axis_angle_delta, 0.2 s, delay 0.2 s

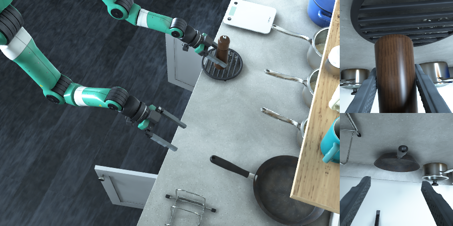R 535 -198 196, 84 0 -54, 0 100 0, 80. L 575 258 86, 82 8 -56, -10 100 0, 51. Base. Camera 747 -747 1358, -20 46 -86, 94 35 -3

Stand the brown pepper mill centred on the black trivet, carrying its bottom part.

right position: 0.0 -0.1 0.0; rotation: -0.94 -0.32 0.10 0.1
left position: 0.0 -0.2 0.0; rotation: -0.89 0.06 0.44 0.1; gripper: 4.1
base: -0.1 3.8 0.1
